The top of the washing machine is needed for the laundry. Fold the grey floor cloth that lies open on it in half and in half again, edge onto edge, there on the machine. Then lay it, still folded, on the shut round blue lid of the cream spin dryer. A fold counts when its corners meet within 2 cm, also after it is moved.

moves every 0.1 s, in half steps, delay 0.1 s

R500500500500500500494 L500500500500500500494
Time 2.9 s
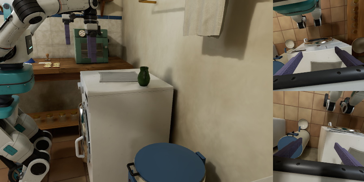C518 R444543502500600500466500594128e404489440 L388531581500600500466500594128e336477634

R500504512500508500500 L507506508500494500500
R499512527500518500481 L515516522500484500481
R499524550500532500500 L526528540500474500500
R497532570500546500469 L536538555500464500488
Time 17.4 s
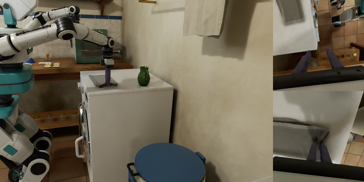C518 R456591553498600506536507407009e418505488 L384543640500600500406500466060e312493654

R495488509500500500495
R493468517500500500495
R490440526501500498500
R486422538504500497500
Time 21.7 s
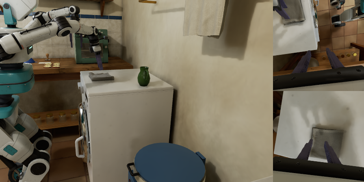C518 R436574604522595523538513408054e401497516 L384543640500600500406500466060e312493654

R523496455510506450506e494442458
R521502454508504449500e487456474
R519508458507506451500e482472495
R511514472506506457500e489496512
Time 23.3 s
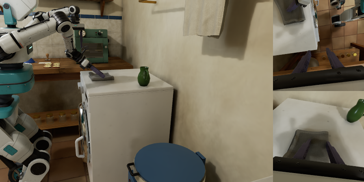C518 R442587592571565527536500407060e405500512 L384543640500600500406500466060e312493654

R500512500500500500490e514522496
R499508497499500502490e513518493
R500508496e508510493
R500508496499500502490e504504497
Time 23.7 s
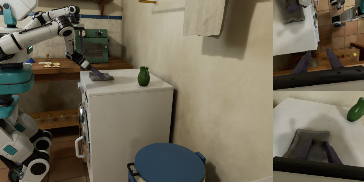C518 R442588591572564528536501407050e408503511 L384543640500600500406500466060e312493654

R500508496499500502490e501502498
R500508496499500502490e501502498
R500506496497500501490
R500506496499500502490
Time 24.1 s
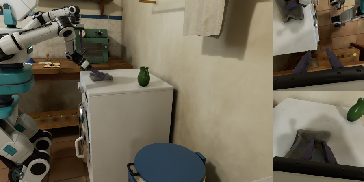C518 R443588591572564528536500407032e408503511 L384543640500600500406500466060e312493654

R500508496499500502490
R500508496499500502490
R501508494499500502490
R500508496499500502490
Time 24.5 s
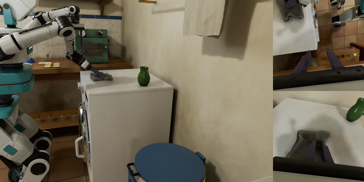C518 R443588590572564528536501407019e408503510 L384543640500600500406500466060e312493654

R500508496497500501490
R499508497497500501491
R499510497498500503491
R499510497498500503491
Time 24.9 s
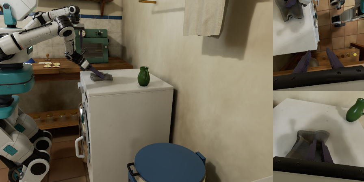C518 R443587590572563528536501407017e408503510 L384543640500600500406500466060e312493654

hold
R499504497
R501488494
R503466490
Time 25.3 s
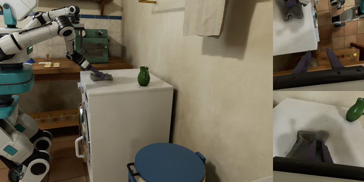C518 R443587590572564528536501407017e408503510 L384543640500600500406500466060e312493654

R505438487
R506420481
R511420467e495446451
R518428453
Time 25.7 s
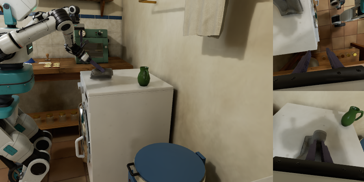C518 R445571585571565528536500407016e408493501 L384543640500600500406500466060e312493654

R525444431499504497500
R533460413499510497500
R537476402501512498500e504478420
R537488397500510500500e503482417
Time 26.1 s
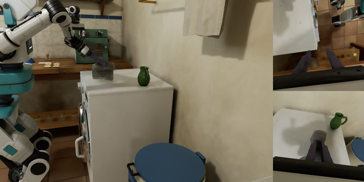C518 R451562567573563524531501405016e409486484 L384543640500600500406500466060e312493654

R538494395498510499500e501490416
R540496396499510497500e499498417
R538498395499512497500e497502416
R537496397498512499500e502520407
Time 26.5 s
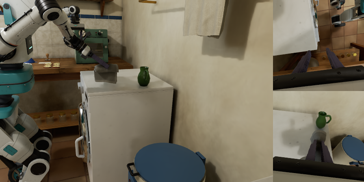C518 R459561544576562519525500403016e409485464 L384543640500600500406500466060e312493654

R537496397498510499500e500534402
R540498396499510497500e497544400
R542498397499510497500e491552401
R545500399500512500500e488560408
